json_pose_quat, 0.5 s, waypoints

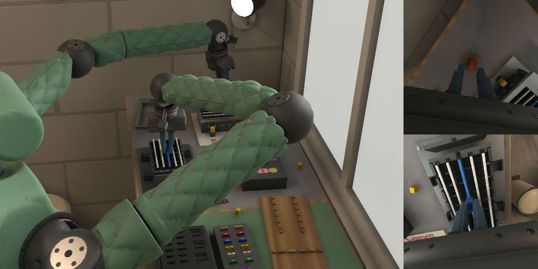R 668 93 79, 1 0 -100, -77 64 0, 11. L 1110 237 80, 20 -4 -98, -22 -97 0, 24. Base. Camera -450 -1016 1127, 64 55 -54, 66 -75 1
{"right": {"position": [0.668, 0.093, 0.079], "rotation": [0.004, -0.426, 0.905, 0.000], "gripper": 0.011}, "left": {"position": [1.110, 0.237, 0.080], "rotation": [0.010, 0.988, -0.113, 0.103], "gripper": 0.024}, "base": [0.000, 0.000, 0.000]}

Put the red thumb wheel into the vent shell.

{"right": {"position": [0.669, 0.092, 0.079], "rotation": [0.000, -0.426, 0.905, -0.001], "gripper": 0.000}, "left": {"position": [1.112, 0.238, 0.077]}}
